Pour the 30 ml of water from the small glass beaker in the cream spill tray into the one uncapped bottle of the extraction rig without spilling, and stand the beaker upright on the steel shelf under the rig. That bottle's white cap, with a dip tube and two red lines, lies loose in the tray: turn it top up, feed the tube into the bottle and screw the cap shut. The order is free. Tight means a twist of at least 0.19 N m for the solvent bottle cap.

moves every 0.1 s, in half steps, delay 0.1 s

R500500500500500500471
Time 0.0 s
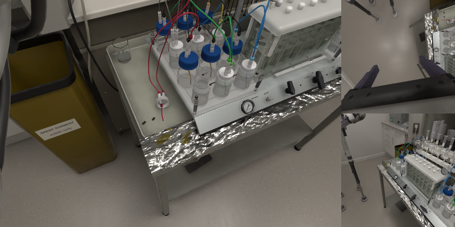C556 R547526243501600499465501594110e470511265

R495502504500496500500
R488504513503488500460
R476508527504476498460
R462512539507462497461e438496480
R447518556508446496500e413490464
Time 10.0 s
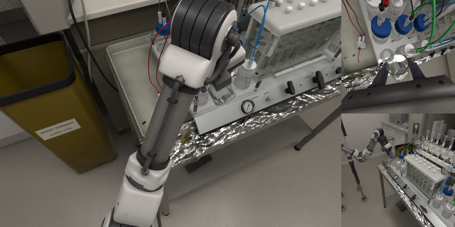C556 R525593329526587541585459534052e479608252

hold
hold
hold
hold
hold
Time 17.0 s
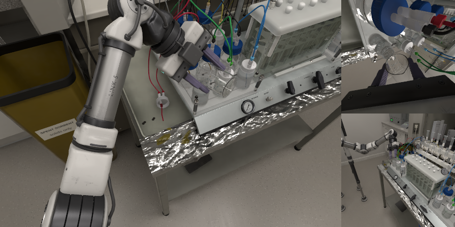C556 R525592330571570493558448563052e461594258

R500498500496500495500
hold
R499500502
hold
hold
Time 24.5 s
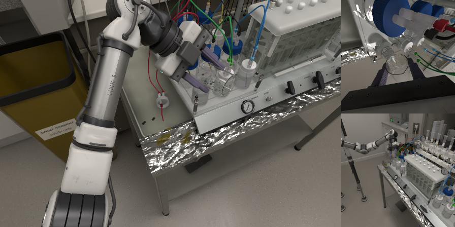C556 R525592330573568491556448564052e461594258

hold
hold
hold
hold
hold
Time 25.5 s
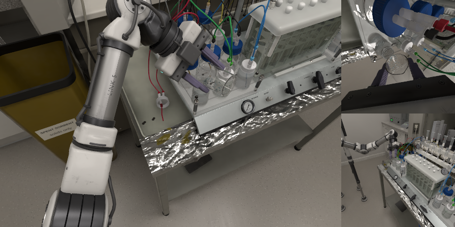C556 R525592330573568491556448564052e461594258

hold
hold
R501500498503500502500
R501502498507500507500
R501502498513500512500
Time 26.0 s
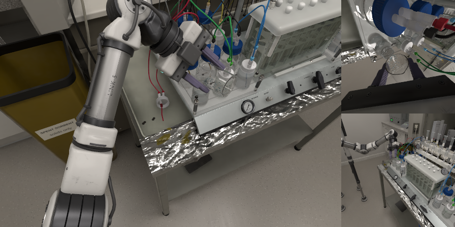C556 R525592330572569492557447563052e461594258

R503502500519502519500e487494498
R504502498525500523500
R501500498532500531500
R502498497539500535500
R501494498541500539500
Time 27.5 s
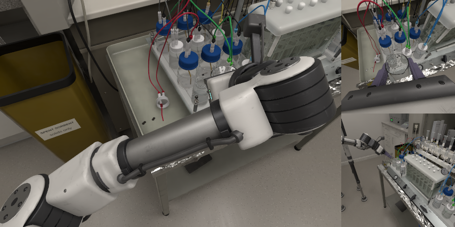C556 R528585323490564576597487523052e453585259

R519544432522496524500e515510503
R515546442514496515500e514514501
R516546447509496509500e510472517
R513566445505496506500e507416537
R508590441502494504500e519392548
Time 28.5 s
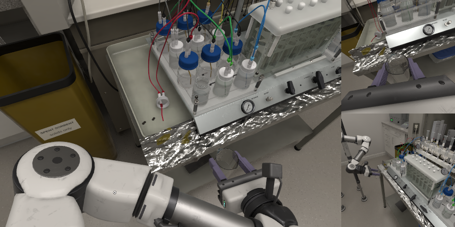C556 R530627295474546585596500529051e460574267

R477632484498498499500e500570470
R478616486e502554474
R478596489e505540479
R486570492e503528485
R491548496e504520491
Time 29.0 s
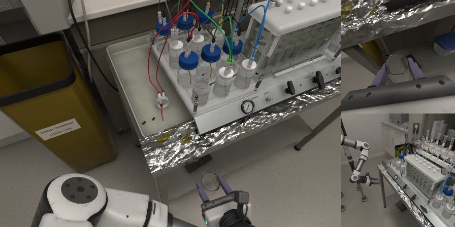C556 R525657292473547584595500530051e461589260

R495526496500498500500
hold
hold
hold
hold
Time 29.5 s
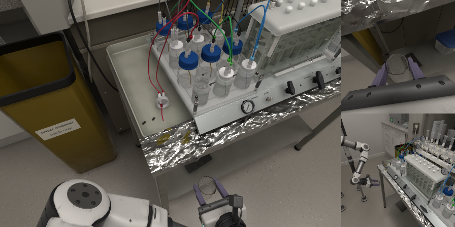C556 R524662291473547584595500531051e461593259

R500504500
R500514500e500512500
R500526500e500526500
R500540500e500538500
R500548500e501544498
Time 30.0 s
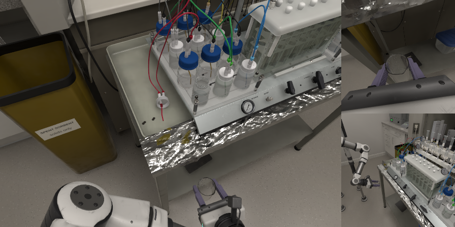C556 R524666291473547584595500531051e461595259

R500550500e501546498
R500546500e500544500
R500542500e499542502
R500544500e500544500
R500542500e498544499
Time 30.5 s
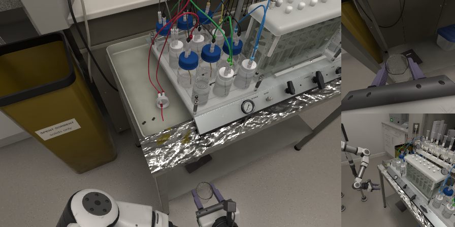C556 R524678291473547584595500531051e462607259

R500542500e498544499
R500542500e500542500
R500540500e499540502
R500542500e500542500
R500542500e500542500
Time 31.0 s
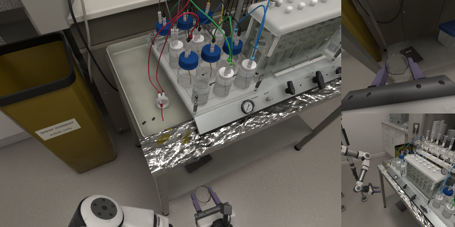C556 R524689291473547584595500531051e462618259

R500542500e500542500
R500540500e499542502
R500542500e499544502
R500538500e496542502
R500526500e496532502
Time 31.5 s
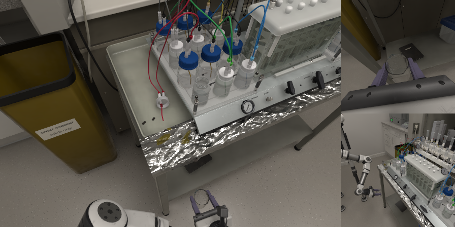C556 R524700291473547584595500531051e462629259

R500512500
hold
hold
hold
hold
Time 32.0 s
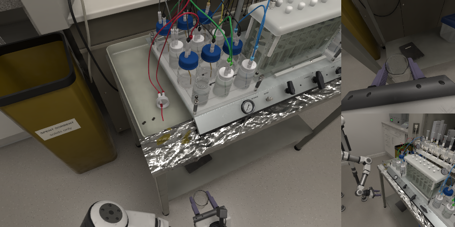C556 R524702291473547584595500531052e461633259

R499514502
R496532505
R491558509
R488578513
R485598521e516532485
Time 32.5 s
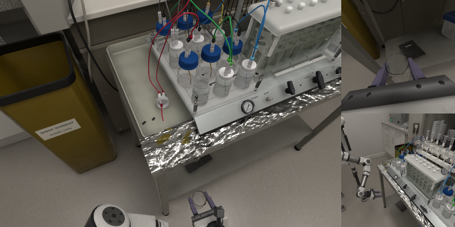C556 R523710293472547584595500531051e462636258

R482608529497502500500e523534485
R479606542e521536481
R477598555498500499500e512548467
R476586567e510546465
R476576574e513546462
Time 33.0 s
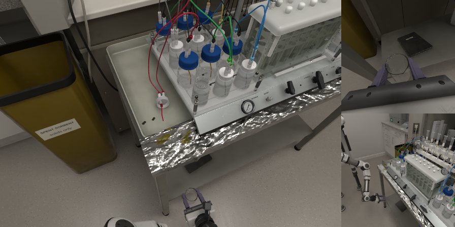C556 R517738305472547584595501531051e468648250

R475562578
R476552574
R479540566
R483532554
R489524539
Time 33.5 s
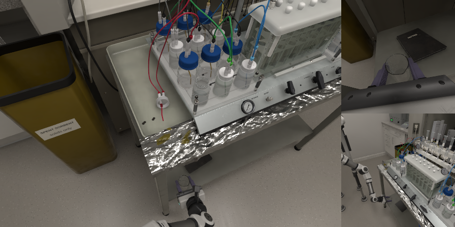C556 R511751321473547584595501531051e474654247

R494520525
R498516513
R499510504
R500504500
hold
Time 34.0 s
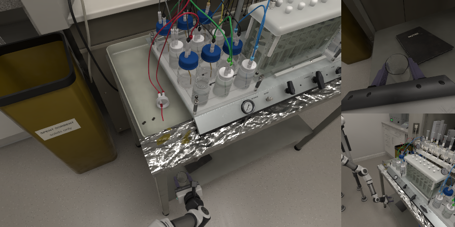C556 R510755326473547584595500531051e479656246

hold
hold
R500502500
R500506500
R500508500
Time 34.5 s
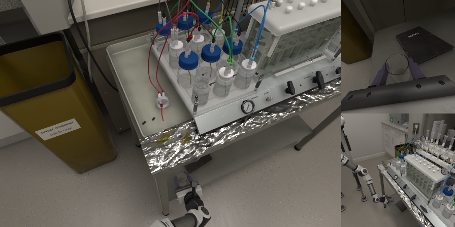C556 R510755326473547584595500531051e480656245

R500510500
R500510500
R500510500
R500500500
hold
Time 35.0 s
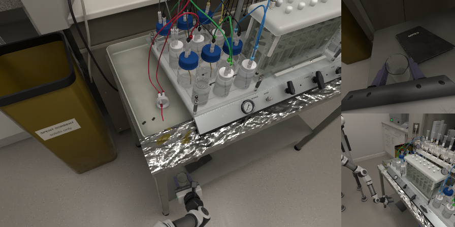C556 R510757326473547584595500531052e482657244

hold
R498500499
hold
hold
hold
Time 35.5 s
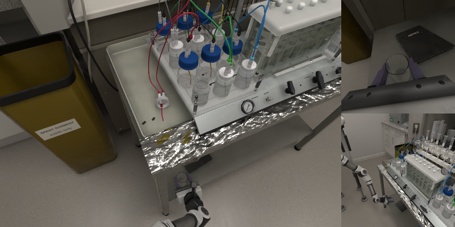C556 R510757326473547584595500531052e481657245

R500498500500500500524
hold
hold
hold
hold
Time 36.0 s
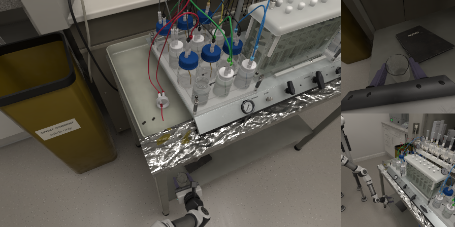C556 R510756326473547584595500531064e481657245

hold
hold
hold
R502496494
R505492486
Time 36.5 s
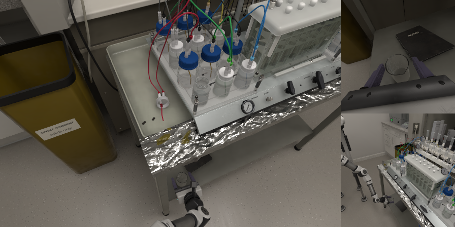C556 R510756326473547584595500531076e481657245

R509484474
R513474462
R519460447498500499500
R523446435497500498500e447478508
R527430428494500498500
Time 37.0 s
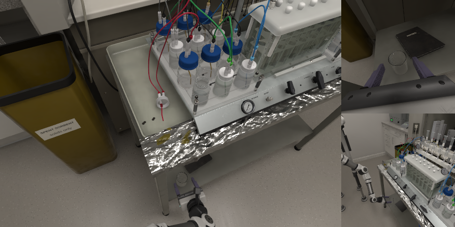C556 R514750316473548583595500530076e473655245

R530416425491500499500
R529402430490502497500
R529390437490504497500e448456517
R525380449490506497500e452448522
R522372459488506496496e454444523
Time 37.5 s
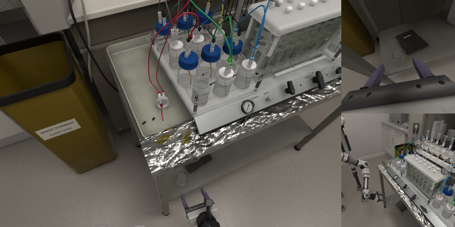C556 R521726298477556580596500528076e459647248

R517366470488508496500e453442520
R514360481487508498492e456440520
R511358485487508498500e460438518
R508356489487508498497e467440515
R503356492490508497500e471440513
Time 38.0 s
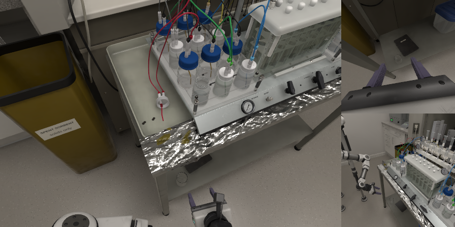C556 R525691292484566574598500522064e447632253

R502356494490506497496e476446512
R501356496488506499500e483448513
R501356498488506499500e490442517
R497358500490506497500e490402525
R493362503488504496500e481348526
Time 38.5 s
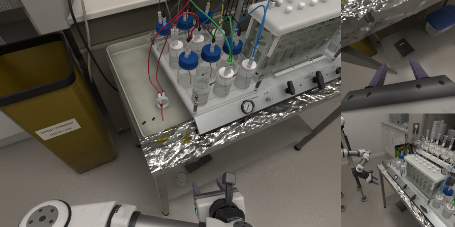C556 R525654290489573567599500516060e441617256

R484366508484504495500e468322507
R477372515479504492500
R468380524475502487500
R459390532472500484500
R447404546467500484500e461462462
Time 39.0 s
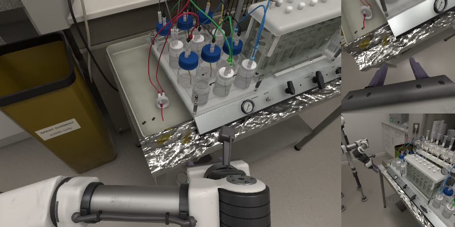C556 R519621293497584554599495513060e433587255

R440420555461502482497
R435440566456502478500
R433460572453502476500e495504496
R434482581453502476497e507494507
R441496585455502477493e521478518
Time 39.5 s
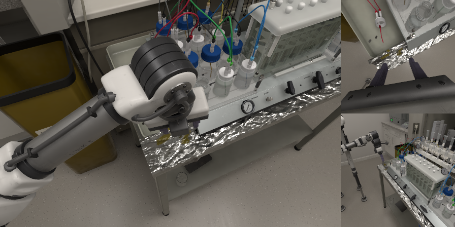C556 R503604309515597519597482516054e426584249

R449514591458500479500e541484535
R456522594462500480500e559492548
R467530593467500484500e571486549
R475540588475500487500e583488555
R482544576480500490500
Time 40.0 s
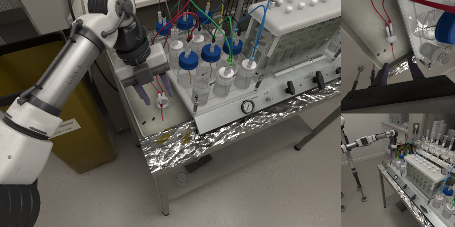C556 R491610334533593484593471524050e442579261

R488548561485500494500
R497546542490500497500
R501540526496500499500
R502530514
R503520507
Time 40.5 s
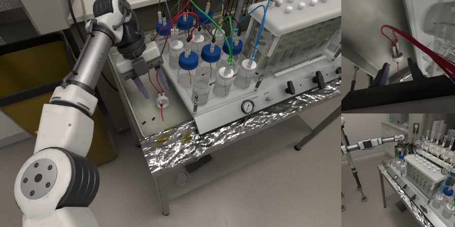C556 R490620344537589476591469526050e458582269

hold
R502504501
hold
hold
hold
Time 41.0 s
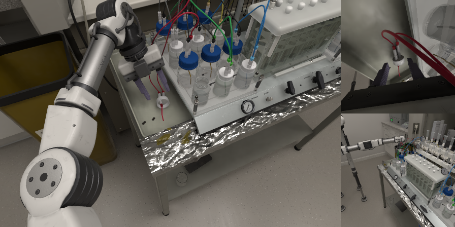C556 R490621344537590476592469526050e459583270

R501502498
R504506498499500502497
R505510496497502500500
R505510496
R505510496
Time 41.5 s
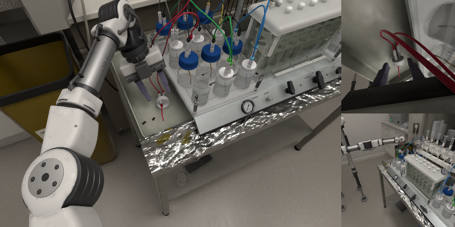C556 R491623344536590475592470526050e459583270

R505508496
R505508496
R502510497
R504510498
R504510498
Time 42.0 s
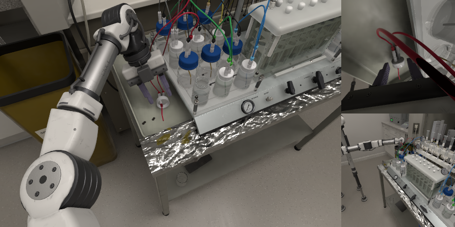C556 R492625343536590475592470526047e457586269

R505510496
R502510497
R504510498500502500500
R504510498
R505510496
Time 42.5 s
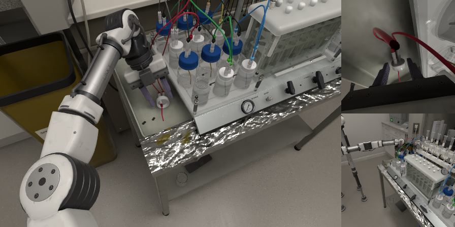C556 R493628342536590474592470525047e456587269

R502508497
hold
R500502500
R500500500500500500460
R500500500500500500460
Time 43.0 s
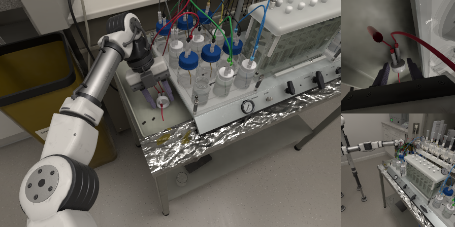C556 R493629342536590474592470525047e456588269

R500500500500500500460
hold
hold
R500500500500500500490
R500500500500500500490
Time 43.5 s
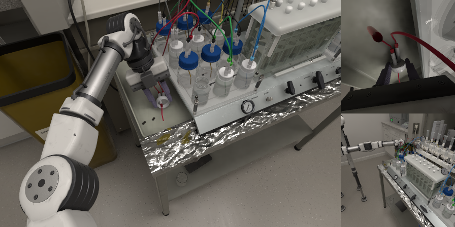C556 R493629342536590474592470525037e456588269

R500500500500500500490
hold
hold
hold
hold
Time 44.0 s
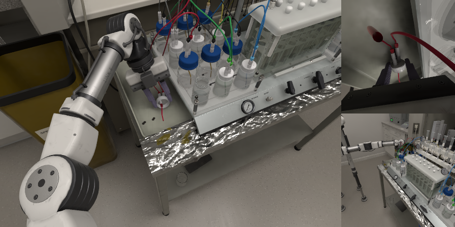C556 R493629342536590474592470525037e456588269

hold
hold
Re502510501
R499498502
R498494503e505508504
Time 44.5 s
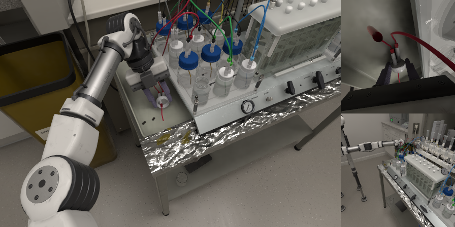C556 R493629342536590474592470525037e456589269

R495486504
R492478504502500501500
R489466505506500502500
R484454501514498505500
R484444498521498508500
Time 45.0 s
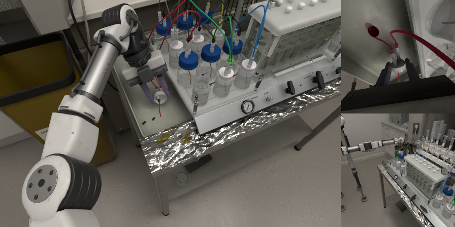C556 R491622343535591478592470524037e454587268

R483440493532496511500
R485438487542496513500
R487436481549496514500e408482443
R492434477553496516500
R501434478555496516500
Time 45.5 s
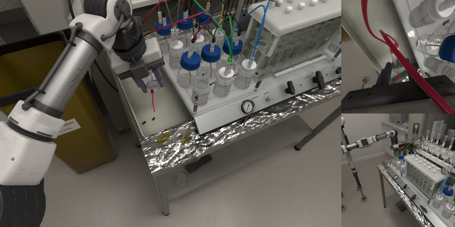C556 R488608340525596510595473518037e438583259

R510436480557496517500
R519436484556496518500
R527436487556496518500e476510478
R533436489554496517500e492524494
R539440491555494516500e500526503
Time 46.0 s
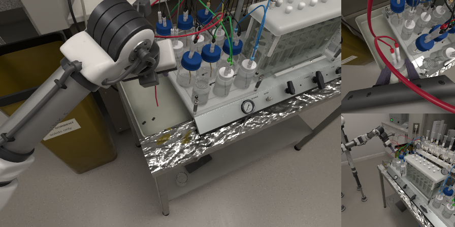C556 R491591336509582557598481510037e425581248

R543440492556494518500e509512509
R549442494556496518500
R554450497554496517500
R560456502553496516500
R564466504548496515500e532482528
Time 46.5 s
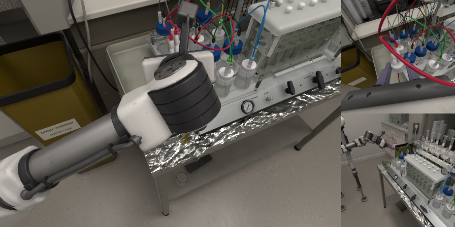C556 R503577334496546589599492509037e427583250

R564474504544496514500e535482530
R556482504536496511500e538484530
R548492505529498508500e536492526
R537498507518500506500
R524502505509500504500
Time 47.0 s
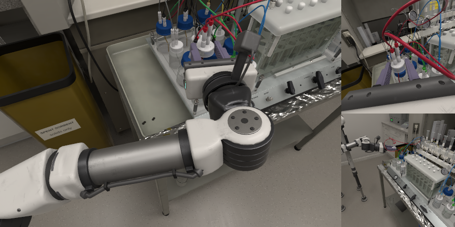C556 R518572336490514598599499510037e436579257

R514504505
R508504503
hold
hold
hold
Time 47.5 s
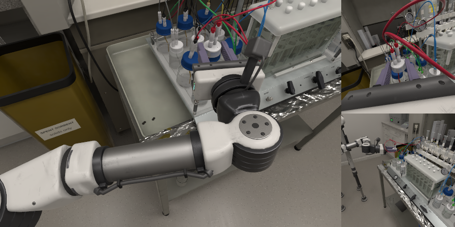C556 R521572336490512599599500510037e439580259

R502500501e505526506
hold
hold
R498498499
hold
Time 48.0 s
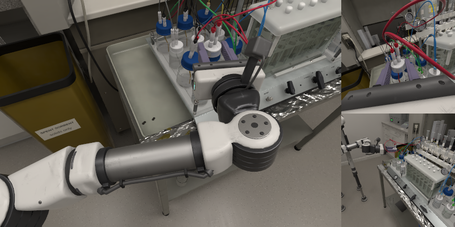C556 R521572336490512599599500510037e439583260

R499500502500500500500
hold
hold
R500500500
hold
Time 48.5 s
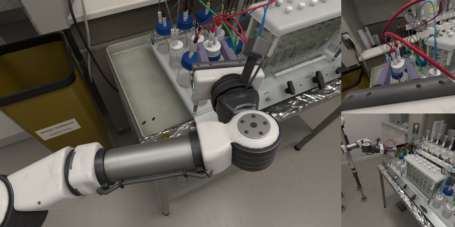C556 R520572337490512599599500510037e439583260

hold
R500498500
hold
R497500500
hold
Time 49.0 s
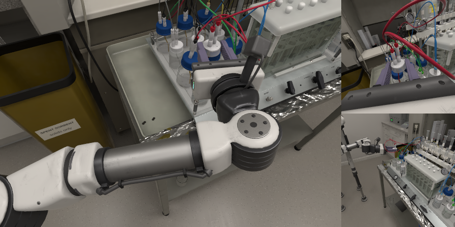C556 R520572336490512599599500510037e439583260

hold
hold
R503504500
R503508500
R504514498503500500500
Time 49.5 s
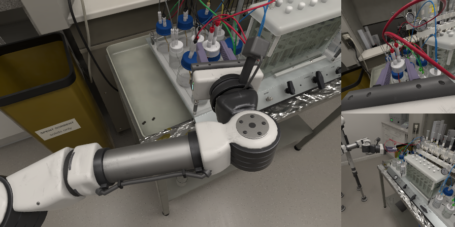C556 R520573336490512599599500510037e439583260

R504520498
R504526498
R503526500
R500530500e497506498
R500532500e497508498
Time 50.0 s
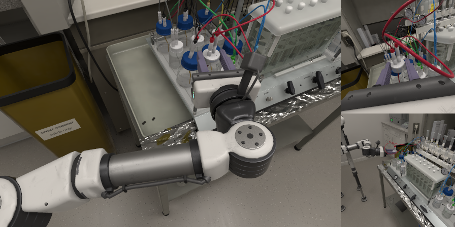C556 R521578336490511599599499510037e439587260

R497532500
R494534501
R493534500
R494534501
R496530502
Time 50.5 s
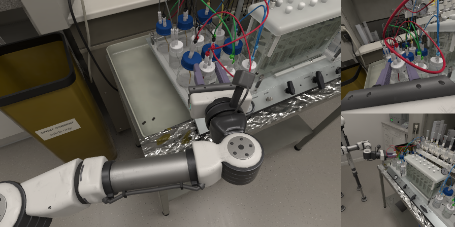C556 R520587336490511599599499510037e438591259

R496526502e500506497
R497520500
R498512499
R498508499499500502500
hold
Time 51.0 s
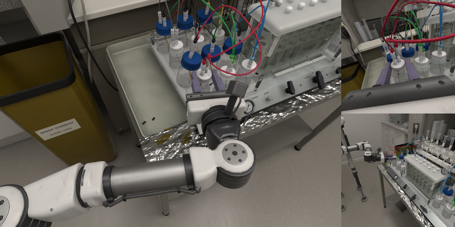C556 R519592336490511599599499510037e437594258

hold
hold
hold
hold
R500502500502500501500
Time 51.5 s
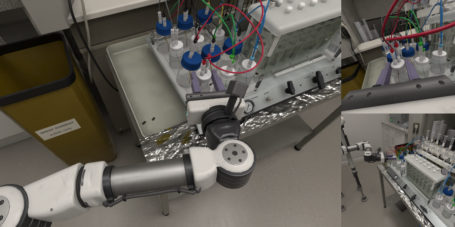C556 R519592336490511599599500511037e437594258

R502504501
R502508501
R500510500
R500510500
R500510500
